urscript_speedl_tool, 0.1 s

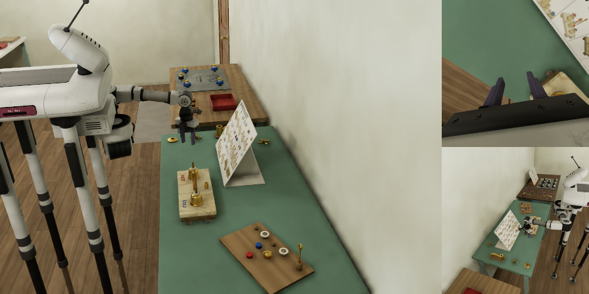R -188 896 1753, 0 100 -1, 88 0 -48, 47. Base. Camera 1027, -1 47 88, 100 3 0

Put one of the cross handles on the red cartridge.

speedl(in_tool([0.161, -0.074, 0.038, 0.02, 0.00, -0.72]), a=5)
rq_move(145)
set_base([0.000, 0.000, 0.00])
